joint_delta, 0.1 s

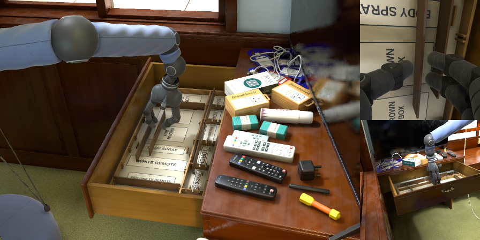R joints 102 17 -124 81 -64 32 -8, 802 -60 754, -28 9 -96, -91 30 29, 16, tips 0 -20 176, 15 19 178, -15 19 178. Torso joints 595. Base. Camera 808 -1457 1823, 4 79 -61, 99 -10 -7

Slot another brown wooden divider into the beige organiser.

R490498497497505494495500t500500500i500500500m500500500
